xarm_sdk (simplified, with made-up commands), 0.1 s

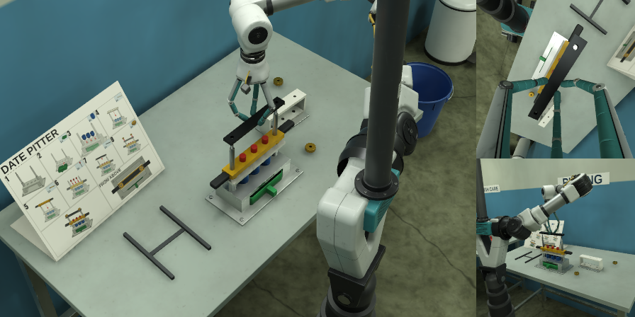R 410 -211 265, -1 -1 -100, 98 -22 -1, 26, tips 0 -25 199, 13 11 197, -12 11 198. Base. Camera -212 915 1503, 35 -58 -74, -86 -51 0
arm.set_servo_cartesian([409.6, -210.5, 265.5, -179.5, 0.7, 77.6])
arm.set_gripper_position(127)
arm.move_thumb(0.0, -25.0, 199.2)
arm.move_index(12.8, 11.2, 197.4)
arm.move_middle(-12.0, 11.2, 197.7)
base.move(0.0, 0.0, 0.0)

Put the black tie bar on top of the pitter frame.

arm.set_servo_cartesian([409.7, -210.0, 256.3, -179.4, 0.9, 77.5])
arm.set_gripper_position(55)
arm.move_thumb(0.0, -13.1, 196.2)
arm.move_index(8.0, 4.9, 195.4)
arm.move_middle(-6.4, 4.0, 195.6)
base.move(-0.1, 0.0, 0.0)
